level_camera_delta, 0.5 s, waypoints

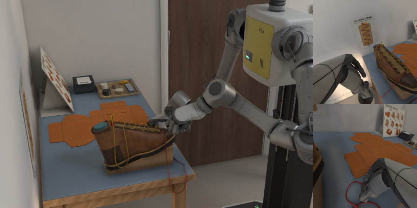R -26 926 1610, -11 93 -36, -82 12 55, 4, tips 17 36 122, 19 65 124, 7 47 80, -11 44 71. L 66 704 1302, -18 93 32, 96 9 28, 4, tips 17 -36 122, 19 -65 123, 7 -47 80, -11 -43 71. Base. Camera 935, -1 41 91, 100 2 0

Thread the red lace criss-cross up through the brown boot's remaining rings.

R500507500500500500499t500501500i500500500m500500500r500500500 L500500500t500500500i500500500m500500500r500501500
